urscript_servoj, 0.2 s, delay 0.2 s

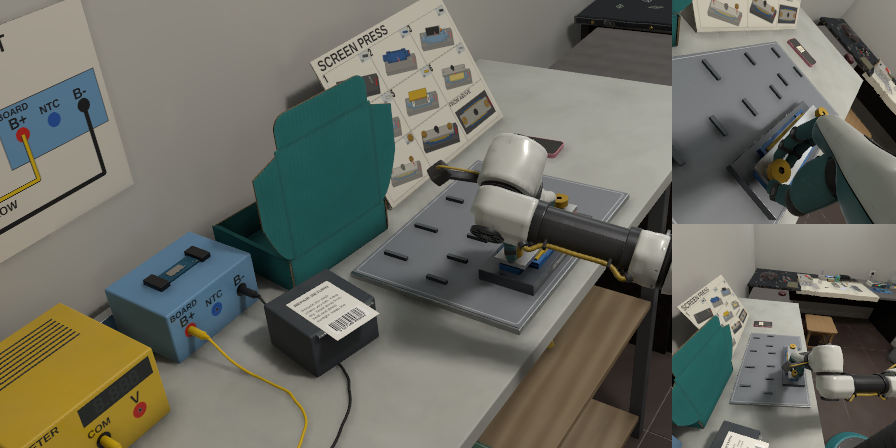R joints 18 2 82 -35 -92 78, 469 -344 70, 0 0 -100, 14 -99 0, 21, tips 16 29 124, 24 66 125, 6 65 125, -10 43 56, -22 42 51. Torso joints 444. Base. Camera 167 634 771, 45 -72 -53, -88 -46 -12
servoj([0.3126, 0.0288, 1.4225, -0.6073, -1.6106, 1.3561])
rq_move(199)
set_thumb([0.016, 0.029, 0.124])
set_index([0.024, 0.066, 0.125])
set_middle([0.006, 0.065, 0.125])
set_ring([-0.010, 0.043, 0.056])
set_little([-0.022, 0.042, 0.051])
set_torso([0.444])
set_base([0.000, 0.000, 0.0000])

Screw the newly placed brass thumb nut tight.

servoj([0.5507, 0.0246, 1.0609, -0.5664, -1.9171, 1.9942])
rq_move(238)
set_thumb([0.017, 0.042, 0.121])
set_index([0.023, 0.060, 0.123])
set_middle([0.006, 0.060, 0.123])
set_little([-0.021, 0.042, 0.051])
set_base([0.000, 0.000, -0.0002])
